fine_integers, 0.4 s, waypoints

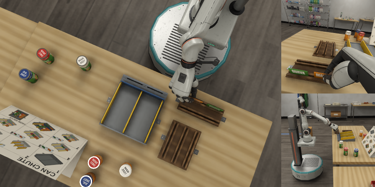R 563 95 48, 9 47 -88, 99 -17 1, 0, tips 22 56 176, 23 76 178, 9 61 101, -14 57 90, -30 56 81. Base. Camera 824 -67 1220, -15 -6 -99, -40 91 1
56338,9537,4828,-21215,-17916,-5473,0,2158,5645,17596,2342,7565,17780,859,6132,10107,-1388,5704,9008,-2989,5609,8086,0,0,0

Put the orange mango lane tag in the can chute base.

56337,9516,5455,-21216,-17916,-5473,0,2258,6840,17199,2522,6561,17412,963,6168,9380,-1377,5801,8340,-2977,5774,7538,4,-5,0
